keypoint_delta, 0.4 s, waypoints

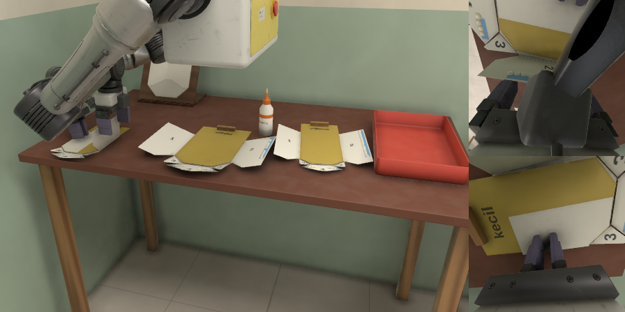R -479 497 1208, 19 98 -6, -27 0 -96, 14. L -354 450 1164, -1 100 0, 27 0 96, 94. Base. Camera 516, 0 43 90, 100 0 0

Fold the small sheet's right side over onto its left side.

R502506498500499496502499504 L481543504457495511457495511 B500500500
